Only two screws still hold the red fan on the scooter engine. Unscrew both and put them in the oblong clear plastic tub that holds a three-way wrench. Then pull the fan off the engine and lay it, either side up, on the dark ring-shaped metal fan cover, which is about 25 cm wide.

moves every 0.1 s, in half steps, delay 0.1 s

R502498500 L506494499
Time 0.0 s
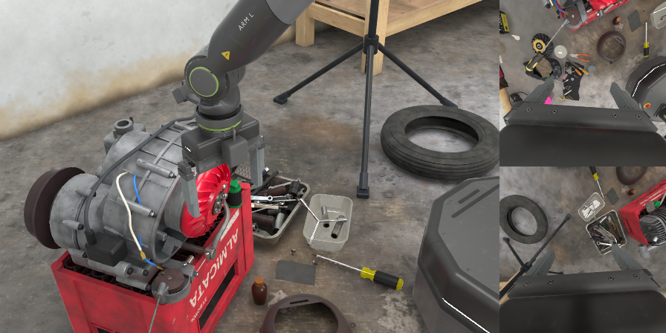C536 R554606580500600500420500440110e617578554 L485632415500600500580500560110e533523400

R502502500 L506496499e501506496
R504508499e498508500 L506504497e500510500
R504518499e498518500 L506514497e500522498
R502528500e498526500 L504524499e502534498
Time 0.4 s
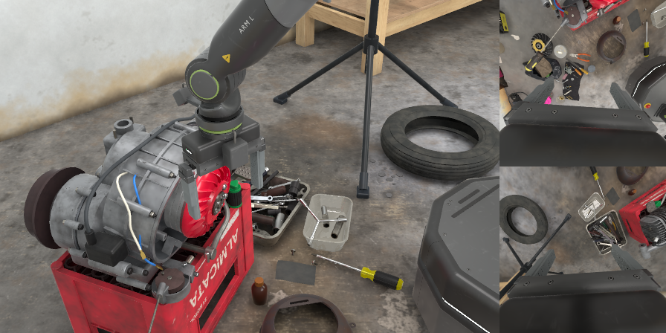C536 R554608580500600500420500440110e617579554 L485634415500600500580500560110e533524400

R502538498e498536500 L504532499e503546493
R502546500e500540500 L504542499e513568476
R502552500e500544498 L504550499e521588463
R504550499e500544500 L504546499e515576476
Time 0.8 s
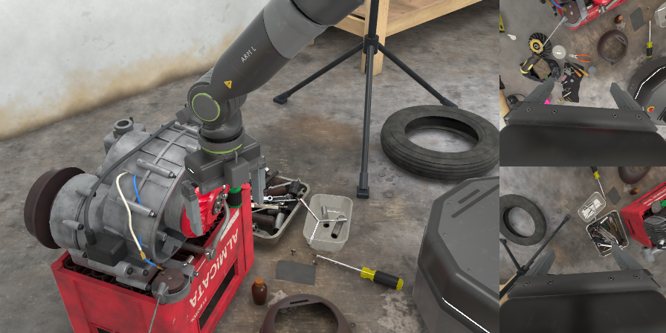C536 R554617580500600500420500440110e617587554 L485643415500600500580500560110e534534398

R504544497e500540500 L504538497e505554491
R502540500e498538500 L504534499e503548495
R502536500e498536502 L504534499e500542498
R502536500e498538502 L504536499e500544498
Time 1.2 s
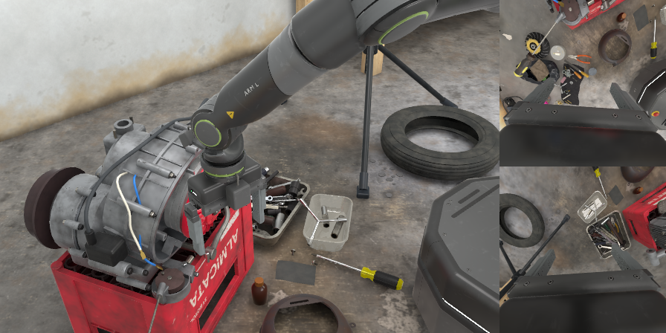C536 R554628580500600500420500440110e617597553 L485653415500600500580500560110e535547395

R502540500e498538500 L504536499e501548496
R502538500e498538500 L504534497e502544498
R504538499e498538500 L504536497e503548495
R504540499e498540500 L504538499e503552493
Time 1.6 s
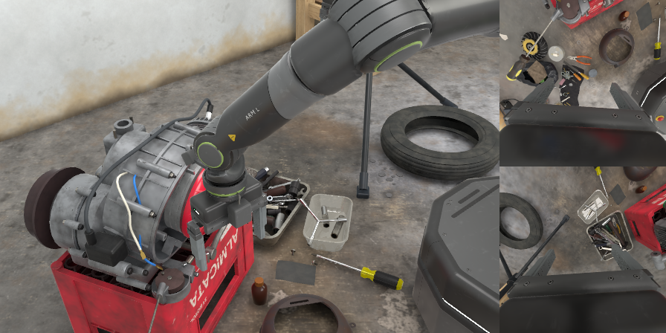C536 R554636580500600500420500440110e617606554 L485662415500600500580500560110e535555396

R502542500e498540500 L504538499e503550495
R502540500e498538500 L504536499e502546498
R502538500e498538500 L504534499e502544498
R502538500e498536500 L504534499e502544498
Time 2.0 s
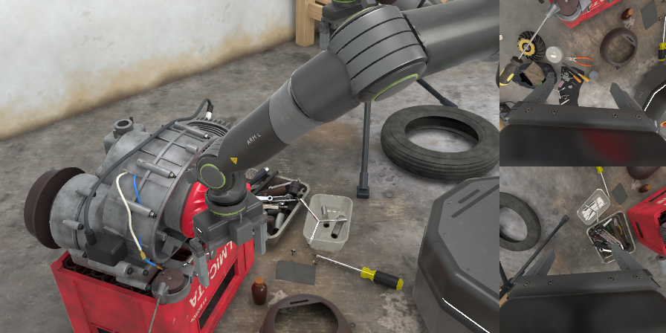C536 R554646580500600500420500440110e617615553 L485672415500600500580500560110e535565396

R502538500e498538500 L504536497e501546496
R502540500e498540500 L504538497e503550495
R502542500e498540500 L502538500e503550495
R502540500e498540500 L502536500e500544500
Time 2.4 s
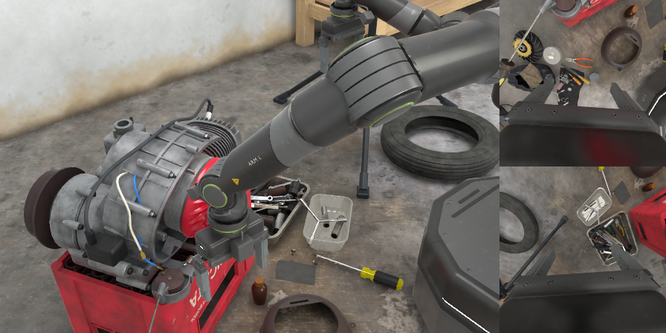C536 R554655580500600500420500440110e617624554 L485681415500600500580500560110e535574396

R502534500e498538502 L504530499e492526513
R502524500e496530503 L504522499e486506528
R502514500e498518502 L504512499e490504518
R502506500 Le500506500
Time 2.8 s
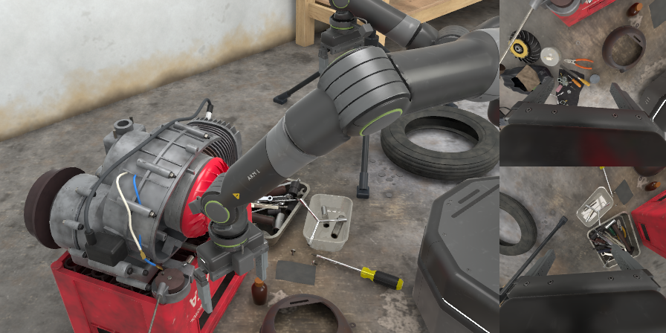C536 R554662580500600500420500440110e617633554 L485688415500600500580500560110e533579399

hold
hold
hold
hold
L532518524506524497460
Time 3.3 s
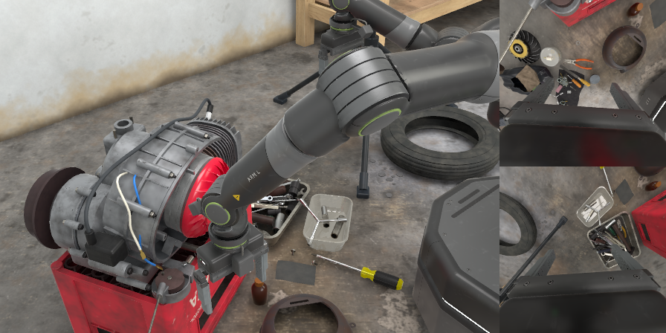C536 R554662580500600500420500440110e617634554 L485688415500600500580500560110e533579400

L558544550511550492460
L566556563513558492460
L564554563513556492500
L566554563511556494460
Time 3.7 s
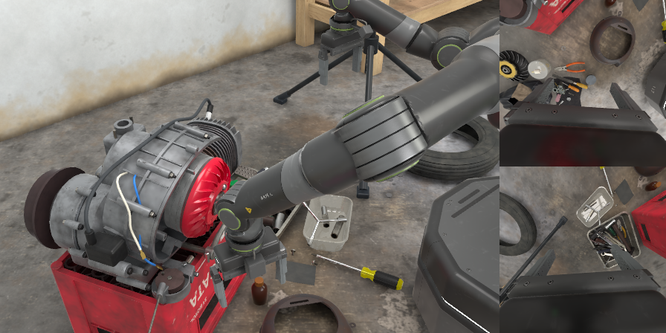C536 R554662580500600500420500440110e617634554 L495697424505600505594493534104e539594390

L566554561511554494470
L564554561511554494500
L564554561511554494500
L566554561509552495500
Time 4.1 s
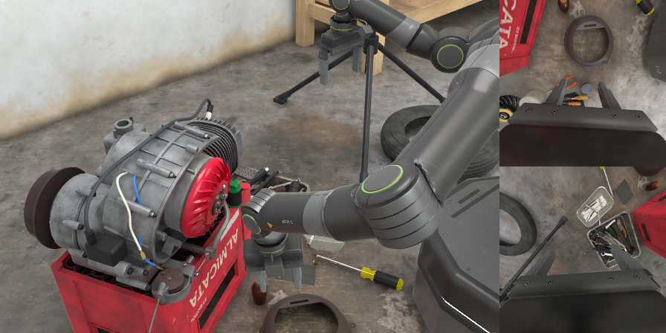C536 R554662580500600500420500440110e617634554 L509709437514599510599487492060e546618387

L566552561509552495500
L566552561509552495500
L565552559509552495500
L566550561509552495500
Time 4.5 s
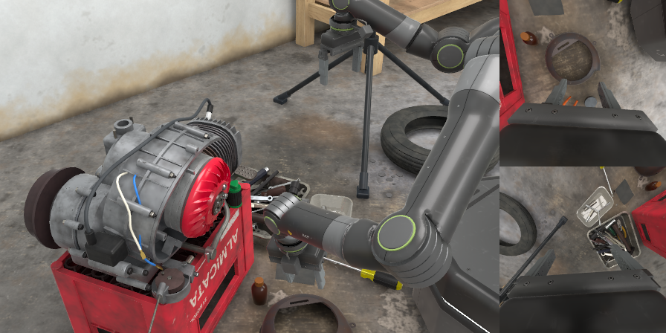C536 R554662580500600500420500440110e617634554 L523721451522597510587485453060e555642393

L566550561507552495500
L568550561507552495500
L568548561510552497500
L566546561510552497500
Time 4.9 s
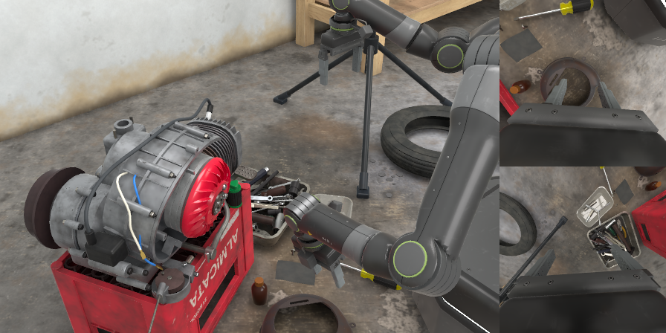C536 R554662580500600500420500440110e617634554 L537733464529595505560486422060e566663406

L566546561507552495500
L568546561507552495500
L568544561507552495500
L568542561508552497500
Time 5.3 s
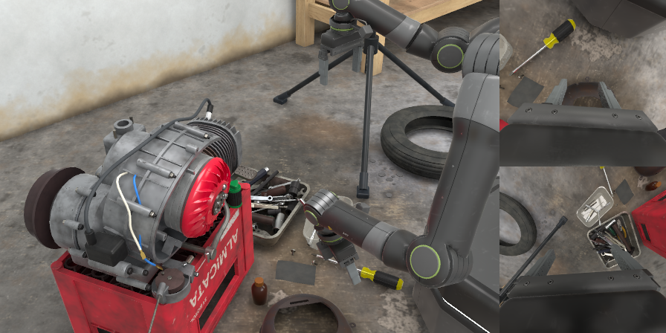C536 R554662580500600500420500440110e617634554 L552743478534594499525490404060e580677423

L568542561508552497500
L568542561507552495500
L568540561507554495500
L565538557508554497500
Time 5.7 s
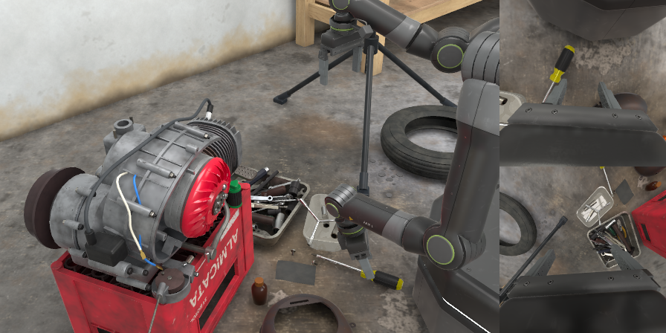C536 R554662580500600500420500440110e617634554 L567753491536593490485495401060e593684442

L559532554506552497500
L539520535504532497500
L516506514502510500500
L502502502
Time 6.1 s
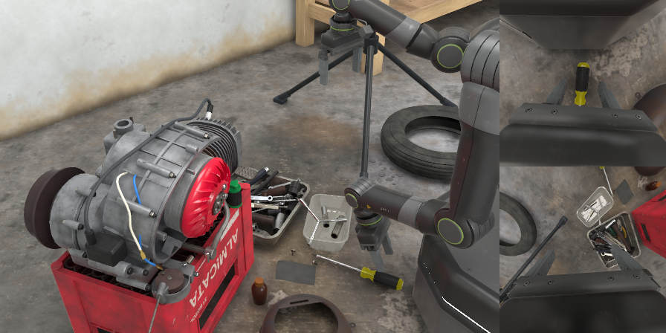C536 R554662580500600500420500440110e617634554 L579760502533592482452500413060e602685457

hold
L500498500
hold
hold
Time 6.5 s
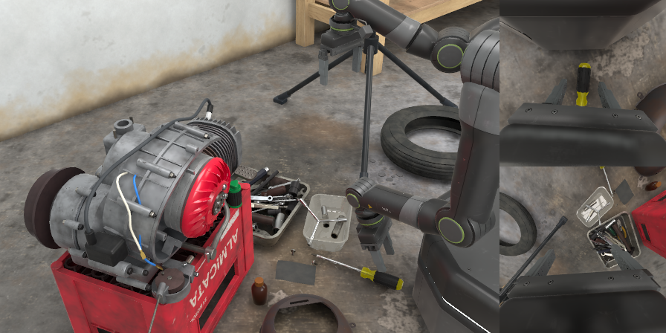C536 R554662580500600500420500440110e617634554 L580760502533593482451500413060e603685457

hold
L500524498500500500497
L497548496
L497558496
